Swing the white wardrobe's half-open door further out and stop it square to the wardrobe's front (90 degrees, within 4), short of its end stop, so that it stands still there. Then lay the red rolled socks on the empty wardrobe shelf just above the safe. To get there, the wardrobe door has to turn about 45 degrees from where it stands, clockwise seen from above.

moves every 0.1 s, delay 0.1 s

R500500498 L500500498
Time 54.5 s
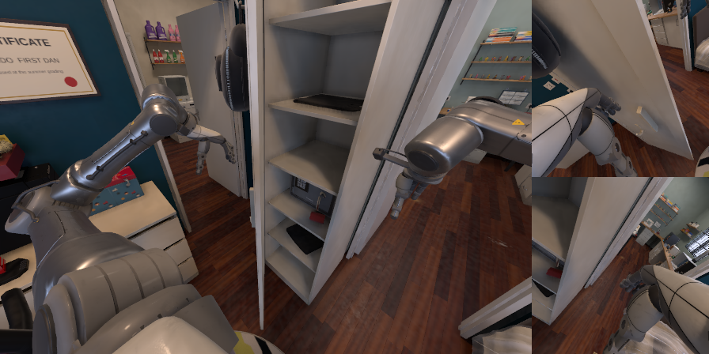C534 R596586348500600500570500571104t509490633i525612635m507613635r489613631e625537255 L461575380500600500430500429104t509510633i525388635m507387635r489387631e383575321

L499506494499502499500
L498515489498506498500
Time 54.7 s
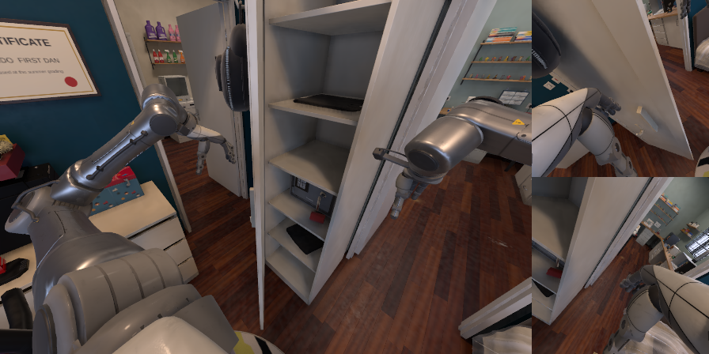C534 R596585348500600500570500571104t509490633i525612635m507613635r489613631e625537255 L461576380500600499429500430104t509510633i525388635m507387635r489387631e383576321

L497527483496511498500
L496538478494515497500
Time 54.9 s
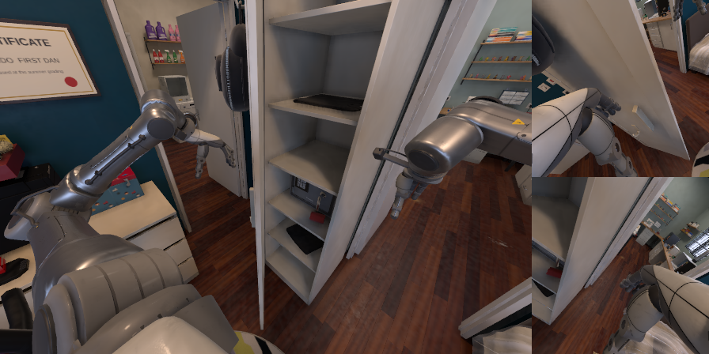C534 R596585348500600500570500571104t509490633i525612635m507613635r489613631e625537255 L460579378502600498426500433104t509510633i525388635m507387635r489387631e382578319

L498545474492517497500
L500548472492518498500
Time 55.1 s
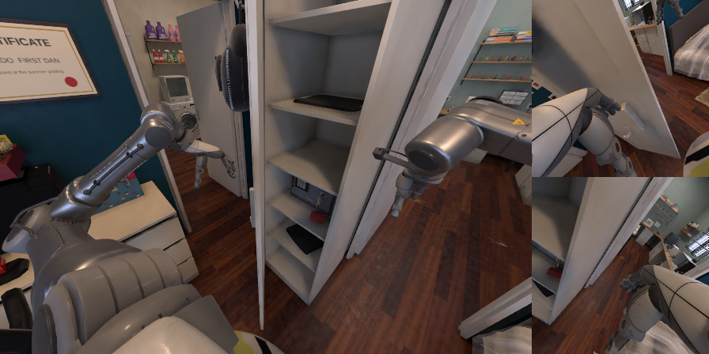C534 R596585348500600500570500571104t509490633i525612635m507613635r489613631e625537255 L460590371503600491417498445104t509510633i525388635m507387635r489387631e381587313

L503550472493518499500
L505551472493518499500
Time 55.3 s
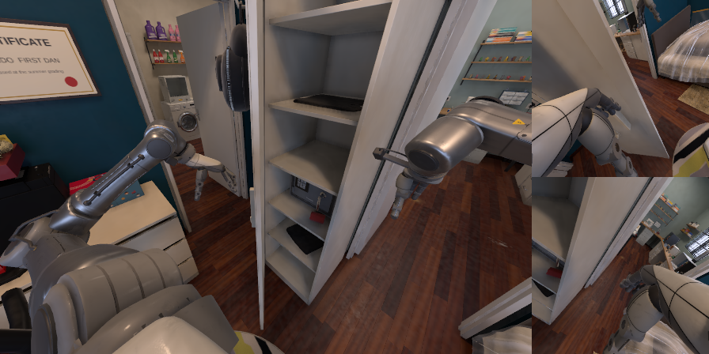C534 R596585348500600500570500571104t509490633i525612635m507613635r489613631e625537255 L461600366503599486410496456104t509510633i525388635m507387635r489387631e381592309

L509550472493517500500
L512550474494515501500
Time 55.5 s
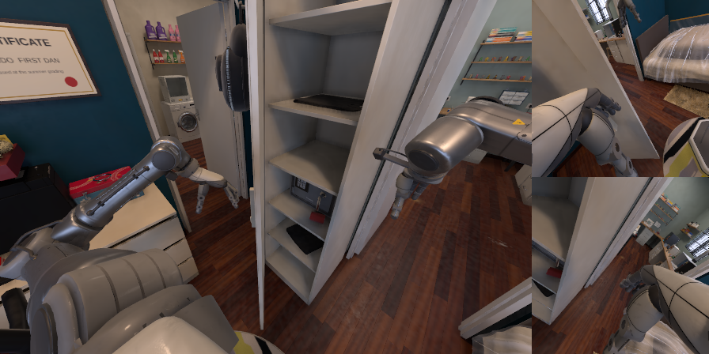C534 R596585348500600500570500571104t509490633i525612635m507613635r489613631e625537255 L462611360501598480405494468104t509510633i525388635m507387635r489387631e382596306

L515550475496514502500
L517550476497513503500
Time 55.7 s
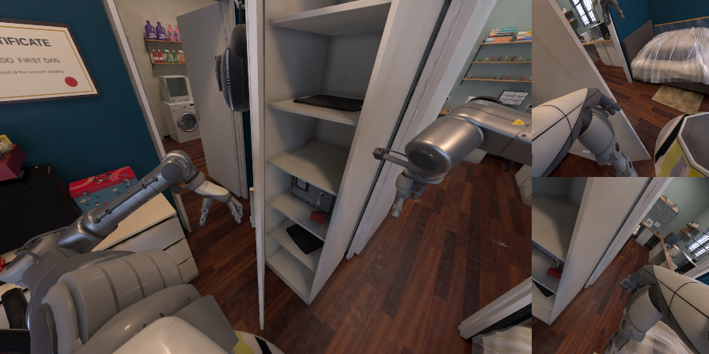C534 R596585348500600500570500571104t509490633i525612635m507613635r489613631e625537255 L465622355497597477403492479104t509510633i525388635m507387635r489387631e383599305

L520550478499511503500
L523549480501509503500
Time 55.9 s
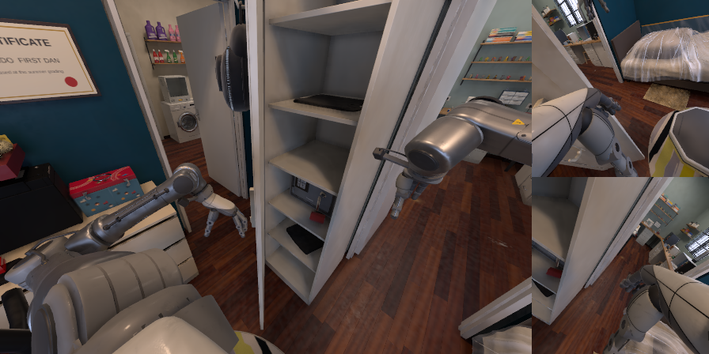C534 R596585348500600500570500571104t509490633i525612635m507613635r489613631e625537255 L469632351493597476401489487104t509510633i525388635m507387635r489387631e384602306

L526548482503507504500
L529548484505505504500e518525506
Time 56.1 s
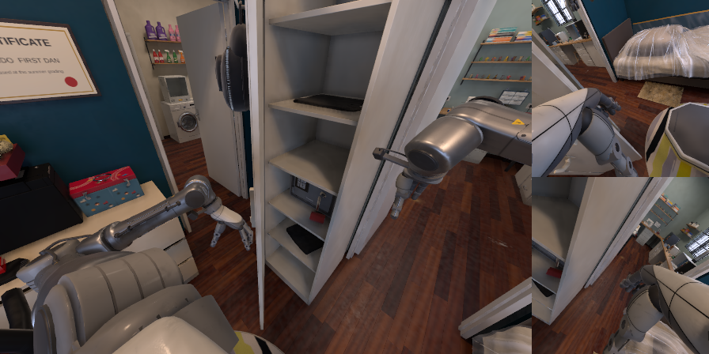C534 R596585348500600500570500571104t509490633i525612635m507613635r489613631e625537255 L474642347488597477401486493104t509510633i525388635m506387635r489387631e387606307

L531548488508502504500e522531503
L533548492511499505500e526535501
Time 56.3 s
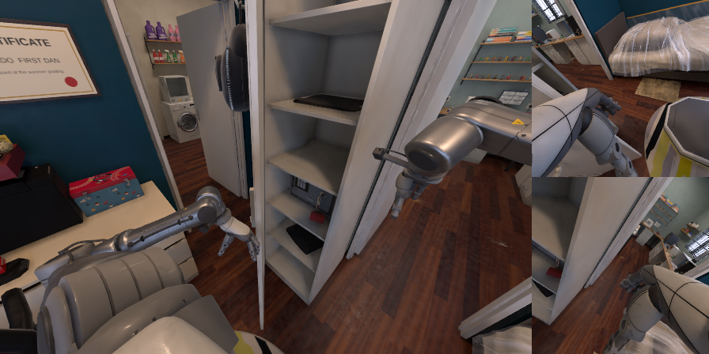C534 R596585348500600500570500571104t509490633i525612635m507613635r489613631e625537255 L480652345485597482402483494104t509510633i525388635m506387635r489387631e391612308

L533546496514496506500e530538498
L532543500516494506500e533540494
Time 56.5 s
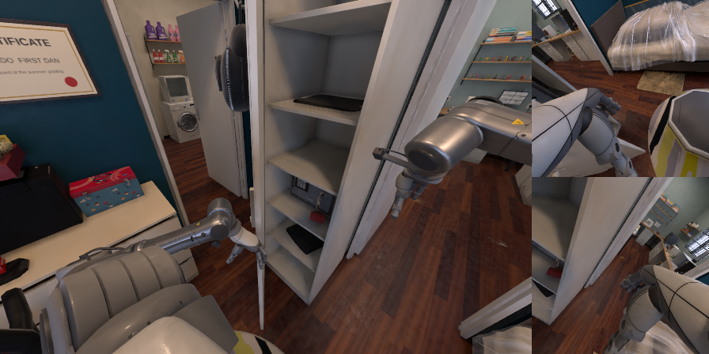C534 R596585348500600500570500571104t509490633i525612635m507613635r489613631e625537255 L487662345480597490403479491104t509510633i525388635m506387635r489387631e397620307

L529538504517492507500e535539492
L525533508517490507500
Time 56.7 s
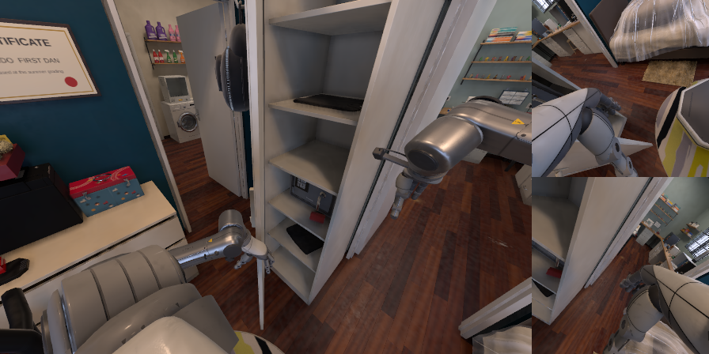C534 R596585348500600500570500571104t509490633i525612635m507613635r489613631e624536255 L493671346475597499405475483104t509510633i525388635m506387635r489387631e404628306

L520528510517489507500
L517525512516489508500
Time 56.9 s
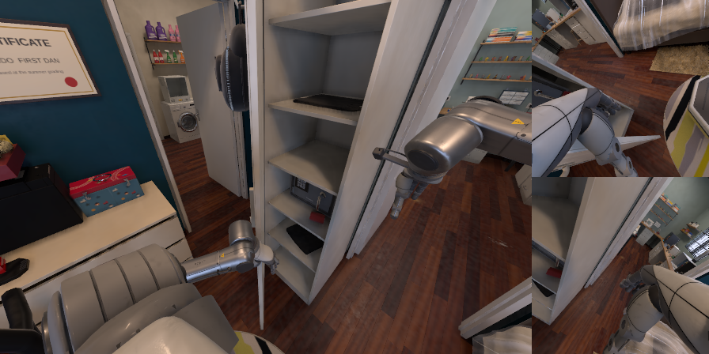C534 R595585348500600500570500571104t509490633i525612635m507613635r489613631e624537255 L497677349469595508408472473104t509510633i525388635m506387635r489387631e410634304

L513522514515489509500
L511521515515488510500
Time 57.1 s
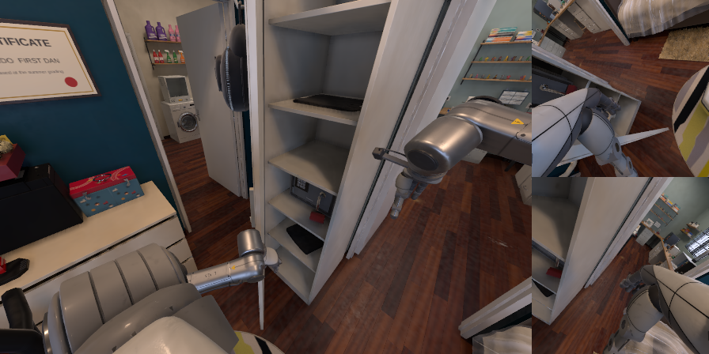C534 R595585348500600500570500571104t509490633i525612635m507613635r489613631e624536256 L499681352462592514412469464104t509510633i525388635m506387635r489387631e417639303

L508519516515488510500
L506517517514488511500
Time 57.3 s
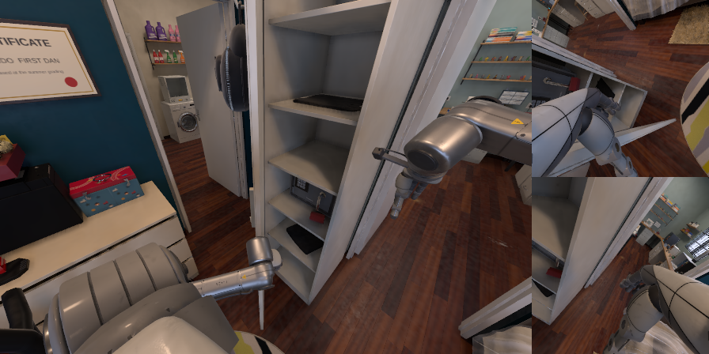C534 R595585348500600500570500571104t509490633i525612635m507613635r489613631e624536256 L501685355454587519418467453104t509510633i525388635m506387635r489387631e423643302

L504516518512488512500
L502516519511488512500
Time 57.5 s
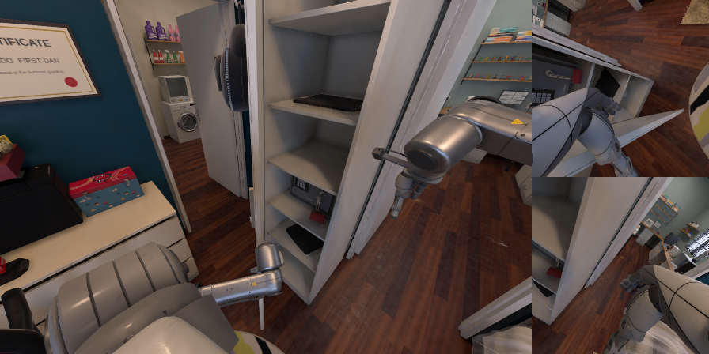C534 R595585348500600500570500571104t509490633i525612635m507613635r489613631e624536256 L501688358447582522423465446104t509510633i525388635m506387635r489387631e426644303

L500513517510489511500
L499510514508491509500
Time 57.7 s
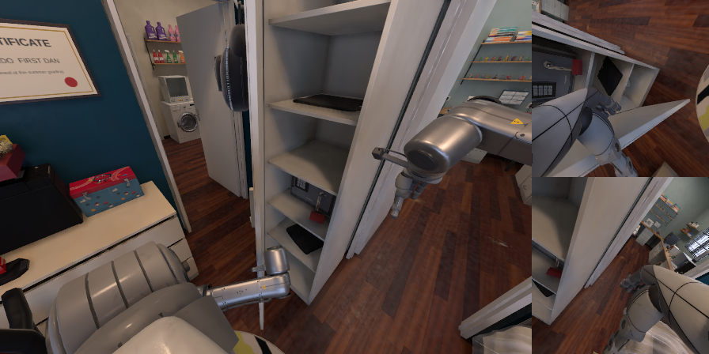C534 R595585348500600500570500571104t509490633i525612635m507613635r489613631e624536256 L501691363437574523433462436104t509510633i525388635m506387635r489387631e435647305

L499505509505495505500
L499502503502498502500
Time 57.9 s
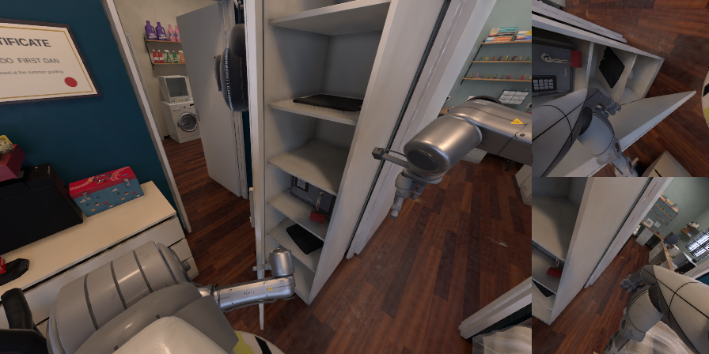C534 R595585348500600500570500571104t509490633i525612635m507613635r489613631e624536255 L501692365433571522437462432104t509510633i525388635m506387635r489387631e437648305

hold
hold
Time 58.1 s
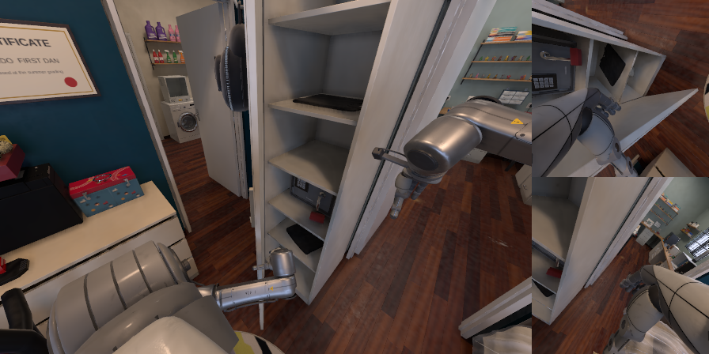C534 R595585348500600500570500571104t509490633i525612635m507613635r489613631e624536255 L501692365432570522438462431104t509510633i525388635m506387635r489387631e438648306

hold
hold
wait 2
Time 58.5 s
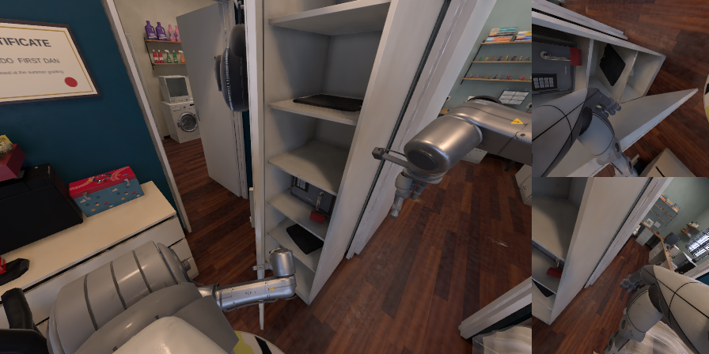C534 R595585348500600500570500571104t509490633i525612635m507613635r489613631e624536255 L501692365432570522438462431104t509510633i525388635m506387635r489387631e438648306

L500501498
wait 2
L499500499
L494500498501499501500
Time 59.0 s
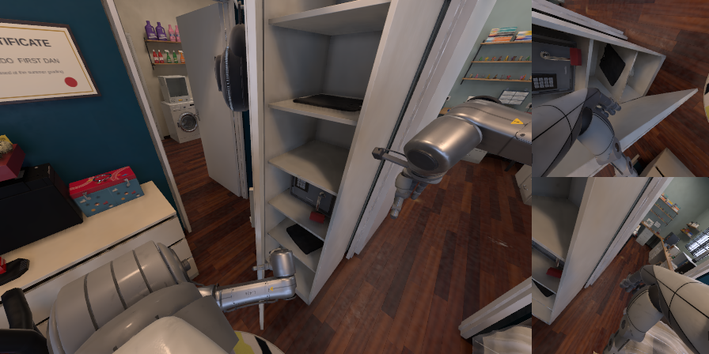C534 R595585348500600500570500571104t509490633i525612635m507613635r489613631e624536256 L501692365432570522438462431104t509510633i525388635m506387635r489387631e438648306

L487501497502499502500
L477501497503498503500
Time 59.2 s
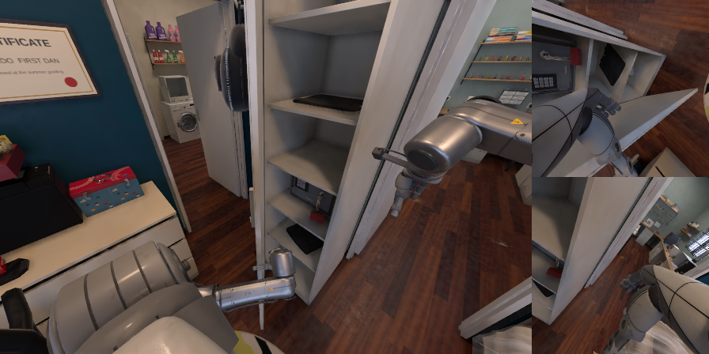C534 R595585348500600500570500571104t509490633i525612635m507613635r489613631e624536255 L499692365432570522439462431104t509510633i525388635m506387635r489387631e437648305

L470501497504497504500
L461502497505496506500
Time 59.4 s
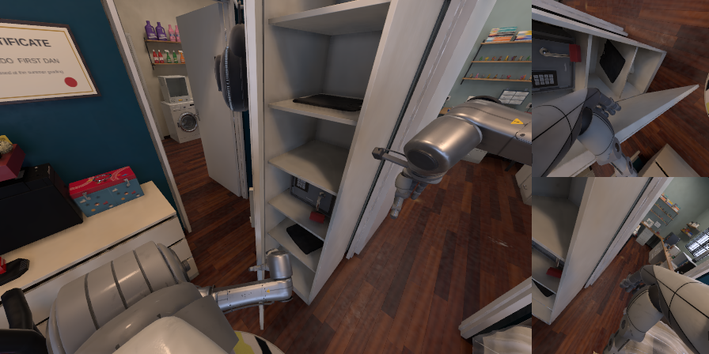C534 R595585348500600500570500571104t509490633i525612635m507613635r489613631e624536255 L494692364430567523441462429104t509510633i525388635m506387635r489387631e432647303

L455502498505495507500
L448503500506494508500r498505502
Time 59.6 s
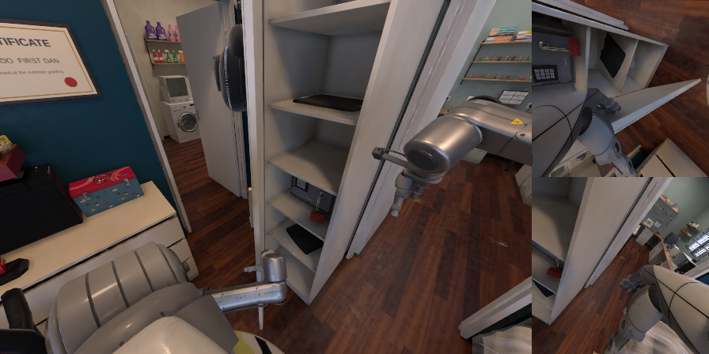C534 R595585348500600500570500571104t509490633i525612635m507613635r489613631e624536256 L486692364427564524444462426104t509510633i525388635m507386635r490383630e427645301

L448503503506493508500r498505502
L450503506505493508500r499505502e477488498
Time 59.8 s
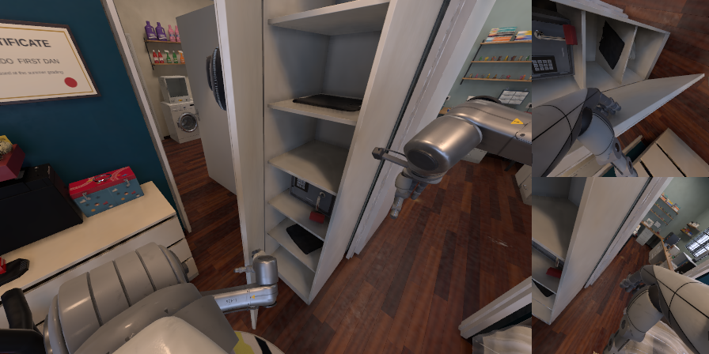C534 R595585348500600500570500571104t509490633i525612635m507613635r489613631e624536256 L475693364422559523449463423104t509510633i525388635m507387635r489384630e421643299

L451502508505494508500r499506502
L451502510505494509500r499505501
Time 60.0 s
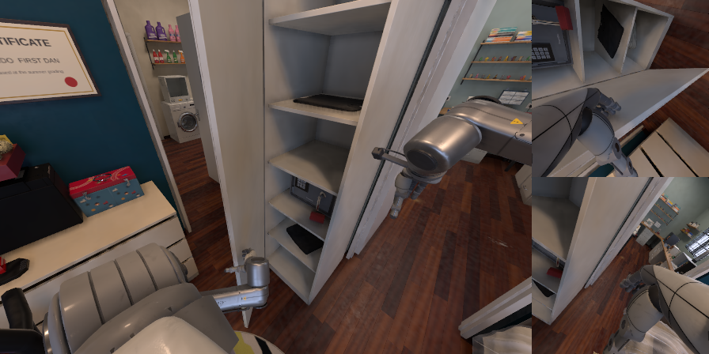C534 R595585348500600500570500571104t509490633i525612635m507613635r489613631e624537256 L465693365418554521454462419104t509510633i525388635m507387635r489386631e416640298

L452502513505494509500
L453503516504494509500
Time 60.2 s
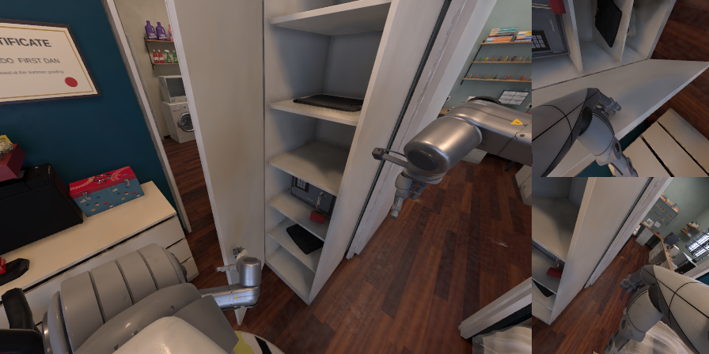C534 R595586348500600500570500571104t509490633i525612635m507613635r489613631e624537256 L454693368414548519460462416104t509510633i525388635m507387635r489388632e412638298

L454503519504495508500
L457502520504495508500r500501500e490489511
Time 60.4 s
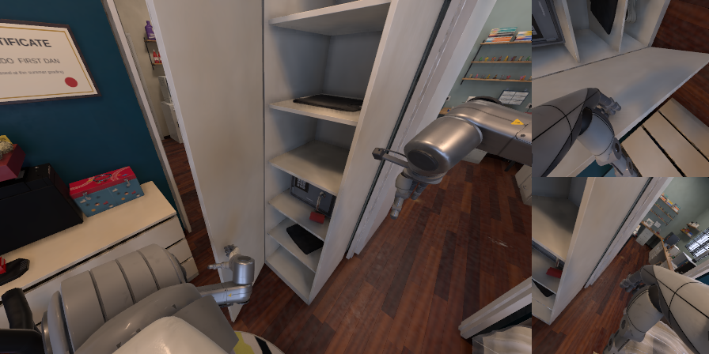C534 R595586348500600500570500571104t509490633i525612635m507613635r489613631e624537256 L444694371411542517466462414104t509510633i525388635m507387635r488389632e410636298

L461501521504495508500
L467501521503496507500
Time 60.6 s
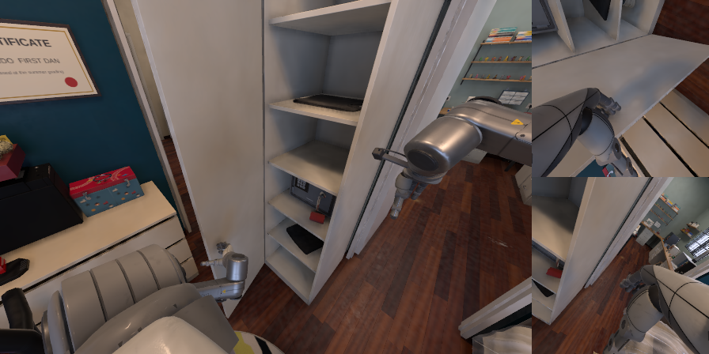C534 R595586348500600500570500571104t509490633i525612635m507613635r489613631e624537256 L436694375408536515471463412104t509510633i525388635m507387635r488389632e408634301

L471501519502496506500r500499500
L476501516502497505500r500498500
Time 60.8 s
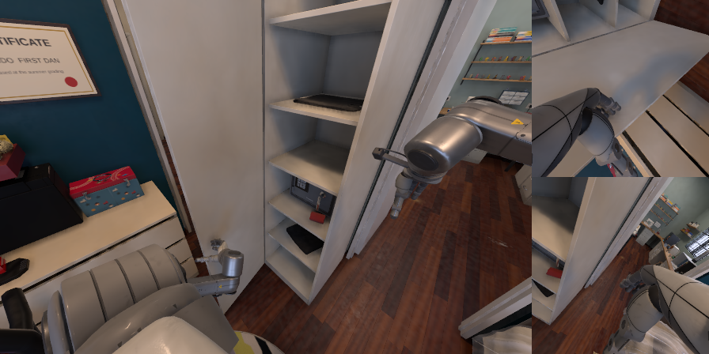C534 R596585348500600500570500571104t509490633i525612635m507613635r489613631e625537255 L430694379406532513475463411104t509510633i525388635m507387635r488389632e408633302

L480501515501498504500
L484501513501498504500
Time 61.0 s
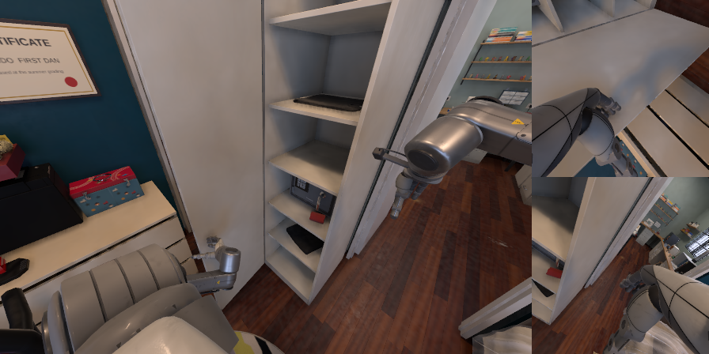C534 R596585348500600500570500571104t509490633i525612635m507613635r489613631e624537255 L424694383404527511479463409104t509510633i525388635m507387635r488388632e408632304

L486501511501498503500
L488501510501498502500
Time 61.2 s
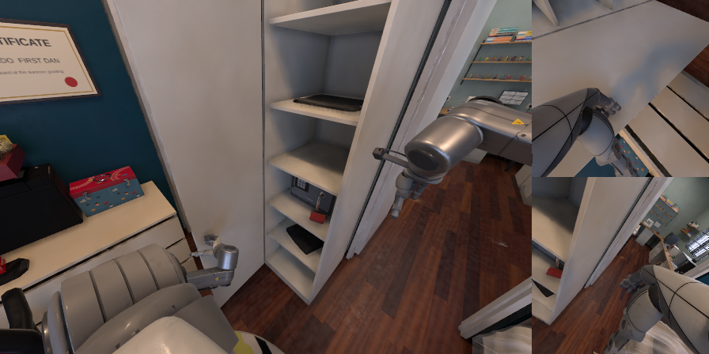C534 R596585348500600500570500571104t509490633i525612635m507613635r489613631e625537255 L420694386404525509482463409104t509510633i525388635m507387635r489387632e409632306

L492500507501499502500
L500500499
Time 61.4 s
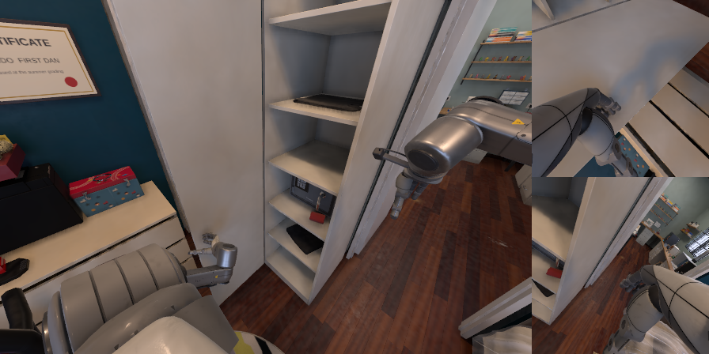C534 R596585348500600500570500571104t509490633i525612635m507613635r489613631e625537255 L418694388403523508484463409104t509510633i525388635m507387635r489387632e409632307

L508501490
L512501486
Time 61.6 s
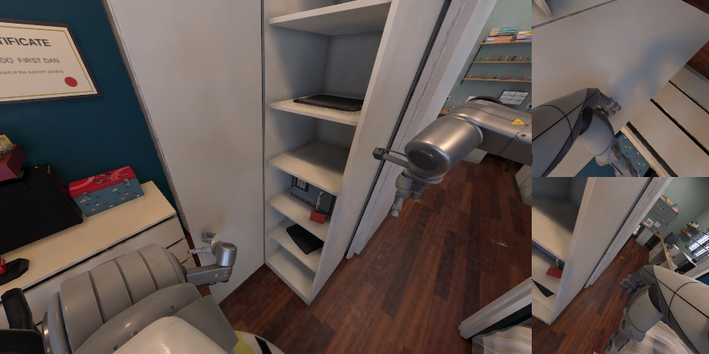C534 R596585348500600500570500571104t509490633i525612635m507613635r489613631e625537255 L418694388403523508484463408104t509510633i525388635m507387635r488387632e409632306

L512500486
L508500492
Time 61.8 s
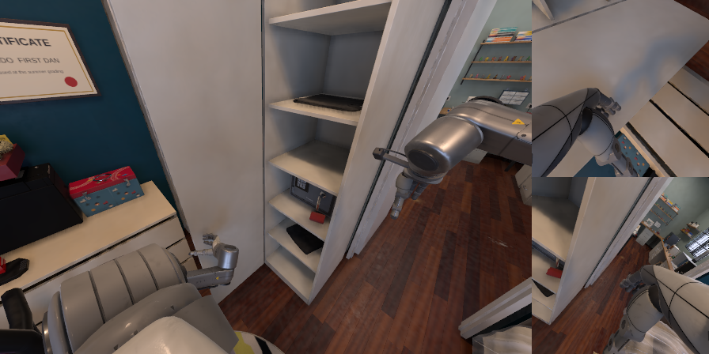C534 R596585348500600500570500571104t509490633i525612635m507613635r489613631e625537255 L421694385403523508483463408104t509510633i525388635m507387635r488387632e410633305

hold
L500500499
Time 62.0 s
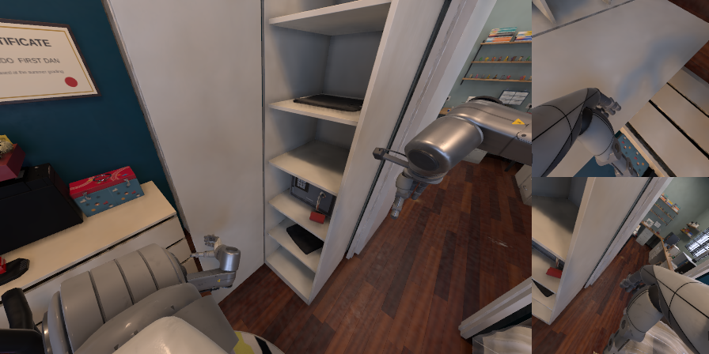C534 R596585348500600500570500571104t509490633i525612635m507613635r489613631e624537255 L422694384403523508483463408104t509510633i525388635m507387635r488387632e410634305

hold
R500501498
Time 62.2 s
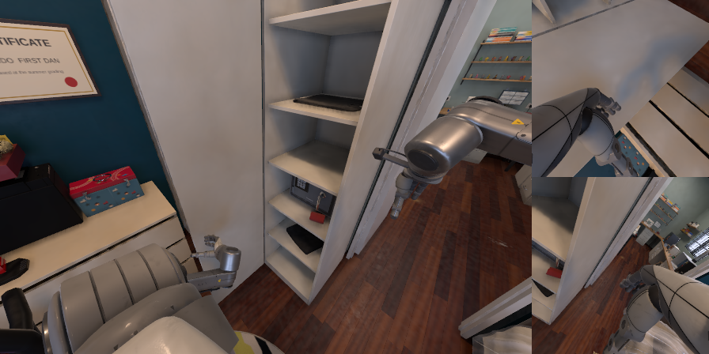C534 R596586348500600500570500571104t509490633i525612635m507613635r489613631e624537255 L422694384403523508484463408104t509510633i525388635m507387635r488387632e410634304

R500503498e499503501 L500503499e500501505
R500509498e499508501 L500509499e500506505
